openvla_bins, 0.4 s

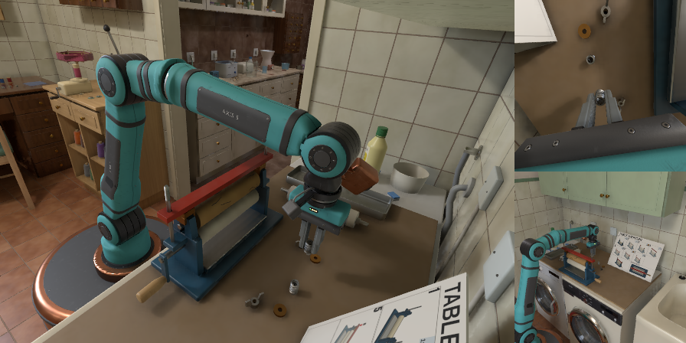R 112 156 576, -7 87 49, -82 -34 47, 17. Base. Camera 510, 7 -87 -49

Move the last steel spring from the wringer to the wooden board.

126 155 143 128 128 128 1 128 128 128
